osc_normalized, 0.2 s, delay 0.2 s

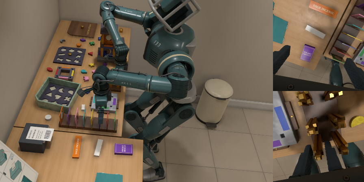R 286 -31 87, 0 -1 -100, -18 -98 1, 26. L 426 385 258, 0 0 -100, 0 -100 0, 110. Base. Camera 509 1291 1223, -19 -72 -67, -98 15 12

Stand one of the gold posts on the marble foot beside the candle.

[0.000, 0.000, 0.000, 0.000, 0.000, 0.000, 1.00, 0.000, 0.000, 0.000, 0.000, 0.000, 0.000, -1.00, 0.000, 0.000, 0.000]
